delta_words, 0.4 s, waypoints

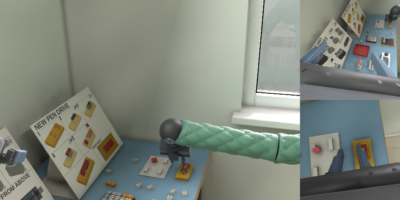R 89 683 1159, 13 84 52, 97 0 -24, 33. L -300 287 557, -9 50 86, 93 35 -11, 110. Camera 727, -1 35 94, 100 3 0

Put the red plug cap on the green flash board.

R left 71 away 34 tipnear 4 ccw 28 L right 1 up 1 near 1 tipaway 0
